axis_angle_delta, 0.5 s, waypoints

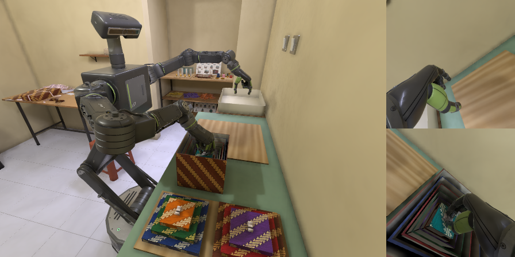R 463 -113 131, -1 0 -100, 100 4 -1, 9, tips 15 35 124, 23 59 125, 6 59 126, -10 41 59, -20 38 54. L 603 351 280, 1 0 -100, -100 -1 -1, 43, tips 15 -7 125, 15 -86 126, 6 -44 75, -10 -40 66, -21 -39 60. Base. Camera 574 -729 581, -22 85 -47, 97 25 0

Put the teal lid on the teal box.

right position: 0.1 -0.1 -0.2; gripper: 0.0; thumb: 0.1 1.6 -0.5; index: -0.1 -0.7 -0.2; middle: -0.1 -0.8 -0.4; ring: 0.0 -0.1 0.0; little: 0.1 0.0 0.0
left position: 0.0 0.0 0.0; rotation: 0.89 0.45 -0.04 0.1; gripper: 4.2; index: 0.0 0.0 0.0; middle: 0.0 0.0 0.0; ring: 0.0 0.0 0.0; little: 0.0 0.0 0.0
base: 0.0 0.0 0.0
